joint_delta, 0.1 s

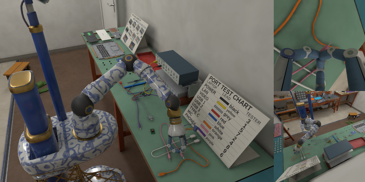R joints -28 67 -74 108 54 40 93, 460 -303 836, -5 -53 -84, -91 -33 26, 1, tips 0 -8 133, 6 4 129, -7 7 133. Torso joints 474. Base. Camera 26 -916 1722, 27 77 -57, 94 -35 -3

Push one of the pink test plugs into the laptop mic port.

R551495487463483516490499t500511491i490493491m516488486 B500500500
